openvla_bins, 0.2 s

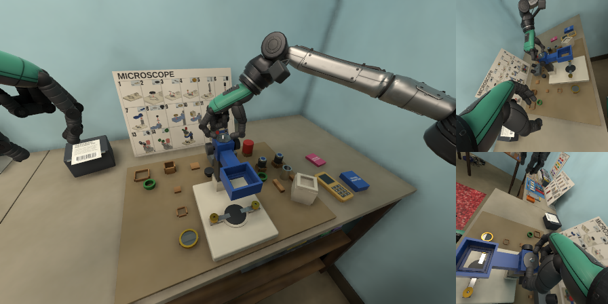R -12 -31 436, -4 86 52, -100 -1 -5, 18, tips 17 24 107, 17 69 107, 7 45 63, -10 42 56, -22 42 51. L -247 -15 234, -6 79 61, -57 47 -67, 39, tips 15 -20 124, 24 -73 126, 6 -74 126, -10 -40 66, -22 -39 59. Base. Head -14 26. Camera 440, 5 -79 -61

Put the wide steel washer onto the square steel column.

128 128 128 128 128 128 8 128 127 129 128 129 129 128 128 128 128 128 128 128 128 128 128 128 128 128 128 128 103 128 128 128 128 128 128 128 128 128 128 128 128 128 128 128 128 128 128 128 128
